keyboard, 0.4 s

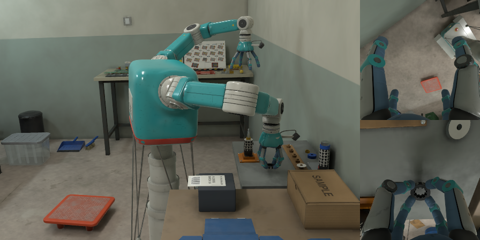R 310 553 1301, 0 100 0, -77 0 -64, 29, tips 0 -21 122, 22 0 122, 0 22 122, -21 0 122. L 323 288 1961, 0 100 0, 19 0 -98, 126, tips 0 73 123, 73 0 123, 0 -73 123, -73 0 123. Base. Camera 583, -1 28 96, 100 4 0

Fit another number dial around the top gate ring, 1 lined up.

R> a19 r87 w45 e8 x14
